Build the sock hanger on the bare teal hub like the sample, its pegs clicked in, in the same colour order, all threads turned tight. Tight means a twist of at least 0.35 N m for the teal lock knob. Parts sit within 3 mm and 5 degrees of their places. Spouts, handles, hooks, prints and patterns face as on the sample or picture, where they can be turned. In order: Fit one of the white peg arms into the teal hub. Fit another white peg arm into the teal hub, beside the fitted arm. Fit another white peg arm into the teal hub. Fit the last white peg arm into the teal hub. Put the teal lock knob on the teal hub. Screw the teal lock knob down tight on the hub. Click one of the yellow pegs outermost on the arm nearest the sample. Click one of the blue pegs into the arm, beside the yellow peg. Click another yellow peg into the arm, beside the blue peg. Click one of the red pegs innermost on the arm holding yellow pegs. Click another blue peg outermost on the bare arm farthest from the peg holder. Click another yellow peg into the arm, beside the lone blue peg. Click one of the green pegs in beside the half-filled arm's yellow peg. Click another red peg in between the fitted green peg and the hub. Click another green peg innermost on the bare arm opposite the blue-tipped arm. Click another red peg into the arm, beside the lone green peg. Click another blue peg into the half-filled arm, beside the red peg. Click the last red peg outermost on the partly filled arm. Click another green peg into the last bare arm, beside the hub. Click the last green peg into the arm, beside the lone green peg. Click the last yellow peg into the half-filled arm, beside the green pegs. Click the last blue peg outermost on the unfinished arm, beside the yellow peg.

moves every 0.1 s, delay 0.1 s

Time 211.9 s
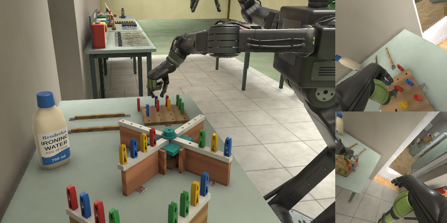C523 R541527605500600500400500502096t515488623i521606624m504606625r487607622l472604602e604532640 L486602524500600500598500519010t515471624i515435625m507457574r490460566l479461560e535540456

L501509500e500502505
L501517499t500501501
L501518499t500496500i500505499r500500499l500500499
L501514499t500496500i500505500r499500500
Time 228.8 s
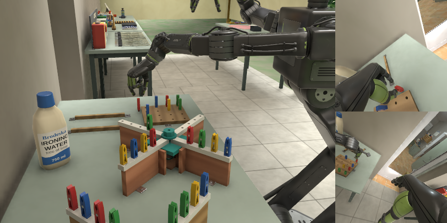C523 R541527605500600500400500502096t515488623i521606624m504606625r487607622l472604602e603533639 L466603531500600499598500522010t515471624i515436625m507456574r490460566l478461559e539546475

hold
hold
hold
hold
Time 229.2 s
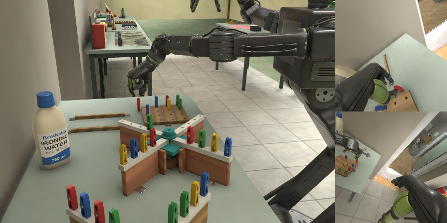C523 R541527605500600500400500502096t515488623i521606624m504606625r487607622l472604602e603533639 L466604531500600500598500522010t515471624i515436625m507456574r490460566l478461559e539547476

hold
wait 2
L501508498500501500500
L501518499500503500500t500499500
L501519499t501494499i501505499m500500499r500500499
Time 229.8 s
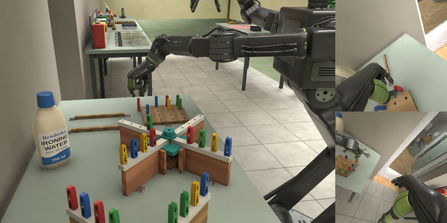C523 R541527605500600500400500502096t515488623i521606624m504606625r487607622l472604602e603533639 L466606531500600500598500521010t515471624i515436625m507456574r490460566l478461559e539549476

L501513499t500495500i500504500m499500500r499500500
L502506499t500496500i500504500r499500500
L502501499t500497500i500503500m500500501r500500501
Lt500496500i501504500
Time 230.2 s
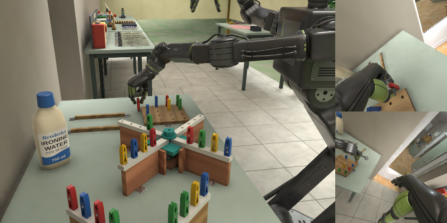C523 R541527605500600500400500502096t515488623i521606624m504606625r487607622l472604602e603533639 L466612531500600500598500519003t515466624i516440625m506456574r490460566l478461559e540551476

Lt500496500i501504500
Lt500498499i500503499
Lt501491496i501509496m500500497r500500497l501500498
Lt501484494i502515494
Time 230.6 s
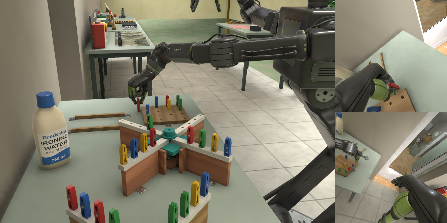C523 R541527605500600500400500502096t515488623i521606624m504606625r487607622l472604602e603533639 L466612531500600500598500519000t515464624i516442625m506456574r490460566l479461559e540551476

L501497499t502483494i503516494m500500497r500500497l501500497
L501488499m500500497r500500497
L502478495500499500500m500500497r500500497l500500498
L504474473500495500500m500500497r500500497l500500498
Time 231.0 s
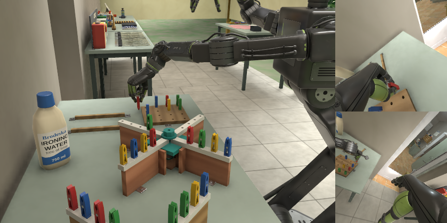C523 R541527605500600500400500502096t515488623i521606624m504606625r487607622l472604602e603533639 L466607530500600499598500520000t515463624i517443625m506456570r490460562l479460556e539549475

L506477450501491500500m500500497r500500497l500500498e488484449
L507480437501486500500
L508483435500482499500t502483494m500500497r500499497l500499498
L509485436500480499500
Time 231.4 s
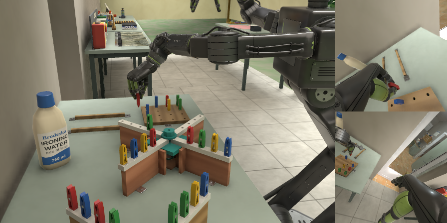C523 R541527604500600500400500502096t515488623i521606624m504606625r487607622l472604602e603533639 L469599506500600500592500539000t515463624i517443625m506456566r490460559l479460553e535543452

L508485437500480500500m500500497l500499498e503492459
L508485437500480500500e505490461
L508485436500480499500t502484494i502516493m500499498r500499499l500499499e506491464
L508487435500480499500e509492465
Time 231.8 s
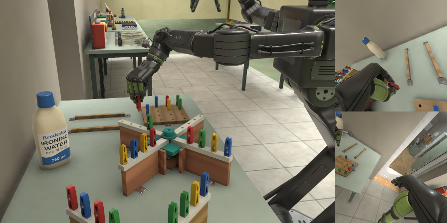C523 R541527605500600500400500502096t515488623i521606624m504606625r487607622l472604602e604533640 L472593479500600500576500564000t515463624i516443625m507456563r490459557l478459552e538540433

L507485437500481500500
L508487443500484500500r499499499
L507490450500488500500
L505497462499493499500
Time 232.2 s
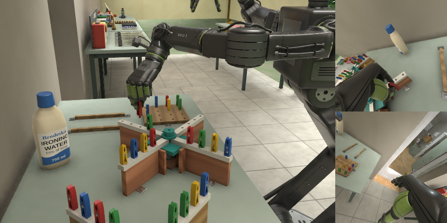C523 R541527605500600500400500502096t515488623i521606624m504606625r487607622l472604602e604533640 L474588454499600500559500581000t515463624i516443625m507455563r490458556l478458551e543538419

L503503474
L502503487500500500500
hold
hold
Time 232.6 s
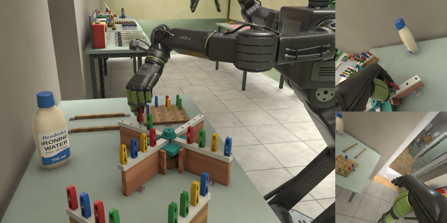C523 R541527605500600500400500502096t515488623i521606624m504606625r487607622l472604602e604533640 L475589447500600500557500582000t515463624i516443625m507455563r490458556l478458551e545538414

hold
hold
L502501499498499501500
L503503499496499503500
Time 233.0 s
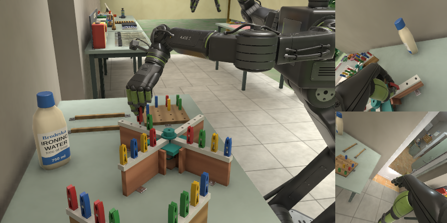C523 R541527605500600500400500502096t515488623i521606624m504606625r487607622l472604602e604533640 L475589448499600499557501582000t515463624i516443625m507455563r490458556l478458551e545538415

L503504499
L502504497499499501500
L501505498
L501505499
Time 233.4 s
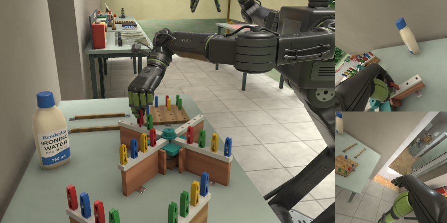C523 R541527605500600500400500502096t515488623i521606624m504606625r487607622l472604602e604533640 L475591447497600496556505583000t515463624i516443625m507455563r490458556l478458551e545539415

hold
hold
hold
L501506499e500499500
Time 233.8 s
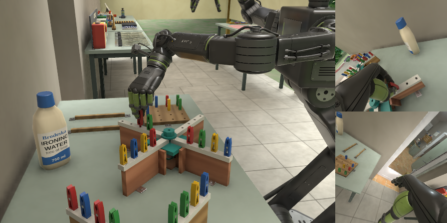C523 R541527605500600500400500502096t515488623i521606624m504606625r487607622l472604602e604533640 L475591447497600496556505583000t515463624i516443625m507455563r490458556l478458551e545540415

L502509499
L503511498
L503514498
L503515498
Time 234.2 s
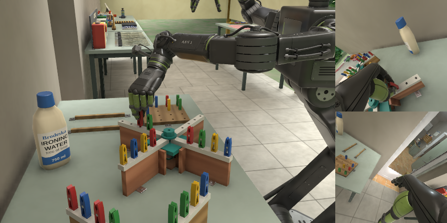C523 R541527605500600500400500502096t515488623i521606624m504606625r487607622l472604602e604533640 L475592447496600496556506583000t516462623i516443624m507455563r490458556l478458551e545540415

L503517498
hold
hold
L502513498
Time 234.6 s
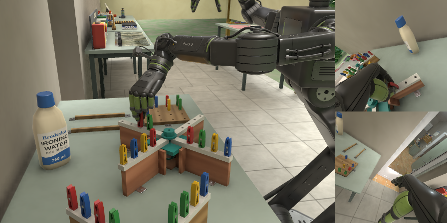C523 R541527605500600500400500502096t515488623i521606624m504606625r487607622l472604602e603533640 L475593447495600496556506583000t516462623i516442624m507455563r490458556l478458551e545540415

hold
L502511498t501488496i502512496
L501505498t500496499i500504499
L500499498t500501500i500499500
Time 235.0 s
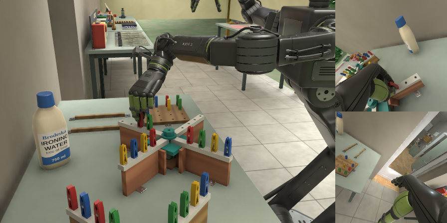C523 R541527605500600500400500502096t515488623i521606624m504606625r487607622l472604602e603533640 L475593447496600496556505583000t516462623i516442625m507455563r490458556l478458551e545540415

L500496499t500503500i500497500
L501492499t500503500i500497500
L502478501
L502465506500502500500i499500500
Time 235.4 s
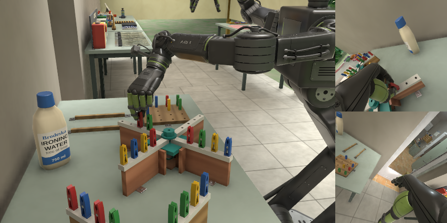C523 R540527605500600500400500502096t515488623i521606624m504606625r487607622l472604602e603533640 L475591447497600496556505583004t515466624i516439625m507455563r490458556l478458551e545539415

L502468525501510500500t500503500i499499500m500499503r500502503l500500502e495484510
L502480545501517499500t500504500i500498500m500502507r500502506l500501503e493487516
L501497555500521499500t500504501m500501504r500501505l500501503e490497522
L501511557501522499500i500498501m500501506r500500503l501503504e489505524
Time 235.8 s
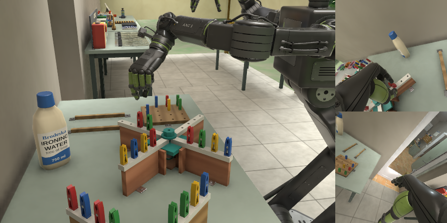C523 R541527605500600500400500502096t515488623i521606624m504606625r487607622l472604602e604533640 L476580461497600497570504572008t515469624i515437625m507456567r490460560l478459554e543533418

L502521555501522499500m500500505r500500502e491510522
L502524555501523499500m500500505r500500502l501501503e491513524
L502526555501523499500r500500502e491515527
L502523553501521500500r500500502l501500502e492512529
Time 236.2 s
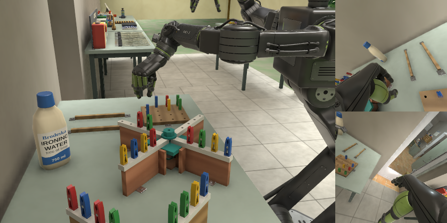C523 R541527605500600500400500502096t515488623i521606624m504606625r487607622l472604602e604532640 L476591490499600499592501540010t515471625i515435626m507456573r490460564l479461558e538538432

L502522548501518499500r500500502l500500502
L502520542501515499500m500500501r500500502
L501518532501508500500
L501515519
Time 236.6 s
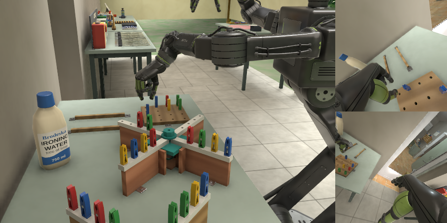C523 R541527605500600500400500502096t515488623i521606624m504606625r487607622l472604602e603533640 L477600509501600499598500519010t515471625i515435626m507456574r490460566l478461560e536544444

L501508509
hold
hold
hold
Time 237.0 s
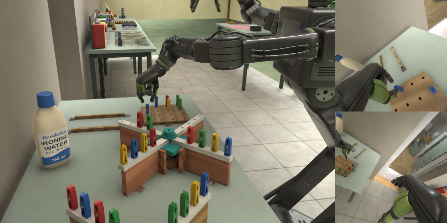C523 R541527605500600500400500502096t515488623i521606624m504606625r487607622l472604602e603533640 L477603511500600500598500520010t515471625i515435626m507456574r490460566l478461560e536545446

hold
hold
L501509500
L501518500t500498499i500503499
L501519500t500499500i500502500
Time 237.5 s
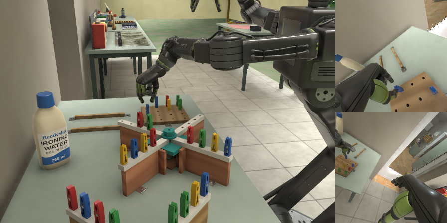C523 R541527605500600500400500502096t515488623i521606624m504606625r487607622l472604602e603533640 L477606511500600500598500520010t515471625i515435626m507456574r490460566l478461560e536548447

L501514499t500495500i500506500e500505504
L501507499t500496500
L501501499t500496500i501506500
Lt500496500i501506500
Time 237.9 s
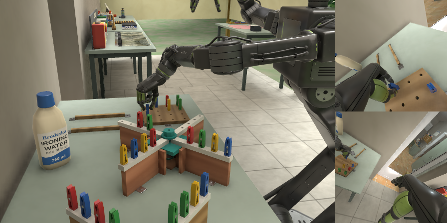C523 R541527605500600500400500502096t515488623i521606624m504606625r487607622l472604602e603533640 L477611512500600500598500520003t515466624i516441626m507456574r490460566l478461560e536549448

Lt500496500
Lt500494498i501507497m500500499r500500499
Lt501487495i502513494m500500497r500500497l501499498
Lt502482493i503518492
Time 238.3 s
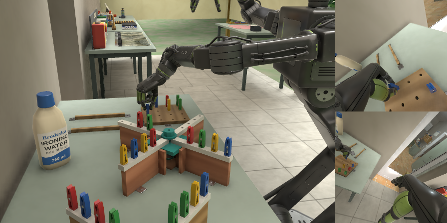C523 R541527605500600500400500502096t515488623i521606624m504606625r487607622l472604602e603533640 L477611511500600500598500520000t515465625i516444626m507456574r490460566l478461560e536549448

L501497499m500500497r500500497l501499497
L501487499t502482494i503518493m500500497r500500497
L500476494500499500500m500500497l500500498
L497472472500491500500m500500497r500500497l500500498
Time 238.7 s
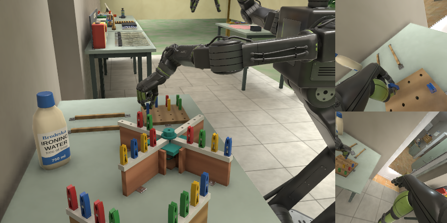C523 R541527605500600500400500502096t515488623i521606624m504606625r487607622l472604602e603533640 L477607511500600500598500520000t515464624i516444625m507456570r490460562l479460556e536547447

L494473448500481500500e502484474
L491476436500475500500m500500497r500499497l500499498
L491479435500473500500
L491480436500472500500m500500497r500499498l500499498
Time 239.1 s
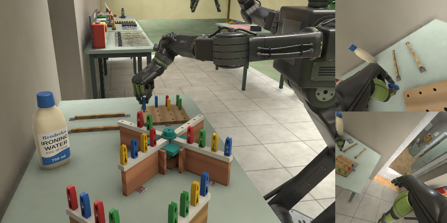C523 R541527604500600500400500502096t515488623i521606624m504606625r487607622l472604602e603533640 L473597489500600500588500548000t515464624i516444626m507456566r490459559l478459554e537541434

L492480437500473500500e504491482
L493482442500475500500m500499498r500499498l500499498e505488485
L493485447500478500500
L495494459500487499500
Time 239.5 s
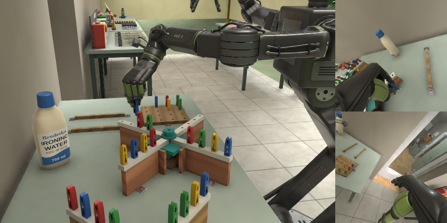C523 R541527605500600500400500502096t515488623i521606624m504606625r487607622l472604602e604533640 L469589463500600500563500578000t515464624i516444626m507455564r490458557l478458552e540538427

L497500473
L499503486
L500500495499500501500
L501499499
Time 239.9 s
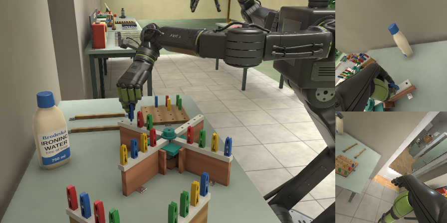C523 R541527605500600500400500502096t515488623i521606624m504606625r487607622l472604602e604533640 L467589453501600500557499582000t515464624i516444626m507455563r490458556l478458551e541538424

hold
hold
hold
L501501498499499501500
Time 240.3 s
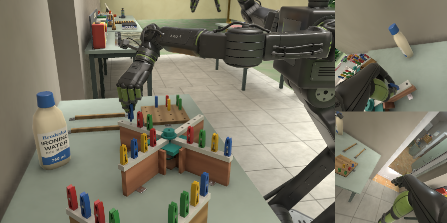C523 R541527605500600500400500502096t515488623i521606624m504606625r487607622l472604602e604533640 L467589453500600500556500583000t515464624i516444626m507455563r490458556l478458551e541538424

L501502497499498501500
L502503497
L502504497
L502505497
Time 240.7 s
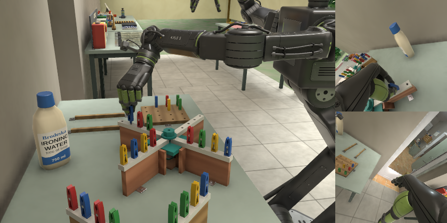C523 R541527605500600500400500502096t515488623i521606624m504606625r487607622l472604602e604533640 L467590452499600499555502584000t515464624i516444626m507455563r490458556l478458551e541539423

L501505499
L501504499
hold
hold
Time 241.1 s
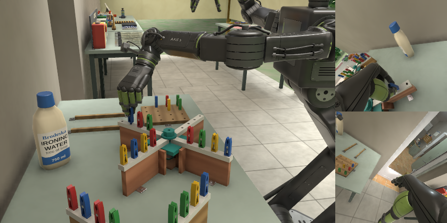C523 R541527605500600500400500502096t515488623i521606624m504606625r487607622l472604602e604533640 L467591452499600499555502583000t515464624i516444626m507455563r490458556l478458551e541539423

L502506499
L502509499
L502511498
L503513498
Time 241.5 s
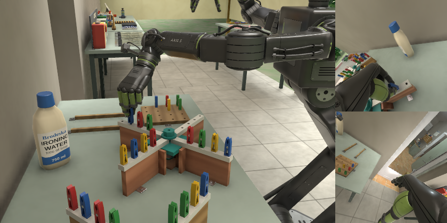C523 R541527605500600500400500502096t515488623i521606624m504606625r487607622l472604602e603533640 L467592452498600499555502583000t515464624i516444625m507455563r490458556l478458551e541540423

L503515498
L503514498
hold
hold
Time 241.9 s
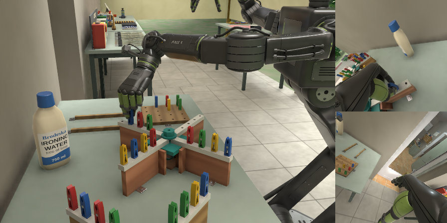C523 R541527605500600500400500502096t515488623i521606624m504606625r487607622l472604602e603533640 L467593452497600499555503583000t515464624i516444626m507455563r490458556l478458551e541541423

hold
L502506499t501491497i502510496
L501499499t500499500i500501500
L500497499t500502500i500498500
L501493499t500504500i499496500
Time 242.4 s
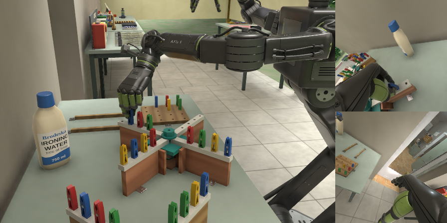C523 R540527605500600500400500502096t515488623i521606624m504606625r487607622l472604602e603533640 L467592452499600499555502583002t515466624i516442626m507455563r490458556l478458551e541541424

L502478501t500507500i499492500m500500502r500501502l500501501e500488501
L504463505500501501500i499493500m500499504r500503503l501502505e499478503
Re500500500 L509463522500505500500t500503500i500496500m499500505r500501506l500501503e498480508
L515473539500510500500m500503505r500500504l501502503
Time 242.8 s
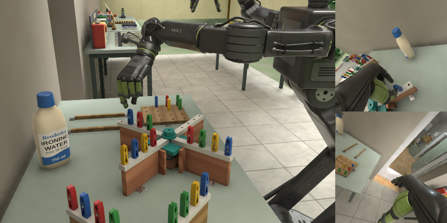C523 R541527605500600500400500502096t515488623i521606624m504606625r487607622l472604602e604533640 L469581456499600499558502582012t515472624i515435626m507455567r490460560l478460555e541534425

L517486552500514500500m500502505r500500503l501502503
L519502556500516499500m500501504r500500502
L520510558500517499500r500500502l500500502e493503523
L519513556501517500500m500500502r500500502l500500502e494504522
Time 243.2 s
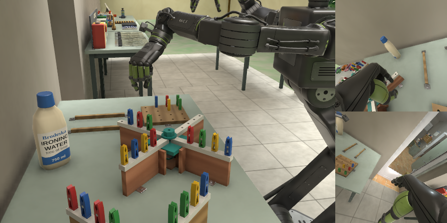C523 R541527605500600500400500502096t515488623i521606624m504606625r487607622l472604602e604532640 L476579477499600498573502568011t515472624i516435626m507457572r490460563l479462557e539533430

L520514557501517500500r500500502e494508525
L520514557501517500500r500500502l500500501e494509529
L520516556501517499500l500499501e495509531
L519515555501517500500e496507534
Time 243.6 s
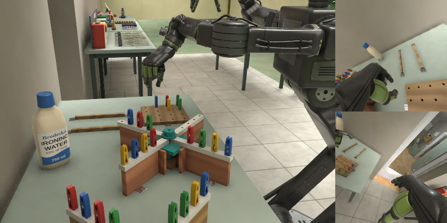C523 R541527605500600500400500502096t515488623i521606624m504606625r487607622l472604602e604532640 L485586506499600499589501545011t515472624i516435626m507457574r490460566l478461559e536536445

L519515557500517500500e498508537
L519515555500516500500e499509537
L518517549501513500500e501510535
L514519539501508500500e503513532
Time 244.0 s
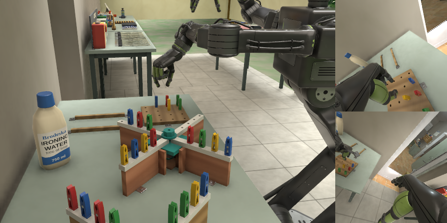C523 R541527605500600500400500502096t515488623i521606624m504606625r487607622l472604602e604532640 L492593528500600499597501524011t515472624i516435626m507457574r490460566l479461560e535539457

L509522523500504500500e504520520
L504521509e503522512
L501514501501500500500e502516504
hold
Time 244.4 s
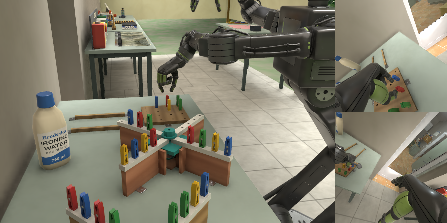C523 R541527605500600500400500502096t515488623i521606624m504606625r487607622l472604602e603532640 L496603537500600499598500519011t515472624i516435626m507457574r490460566l479461560e537548466

hold
hold
L502509499
L501519499i500502499
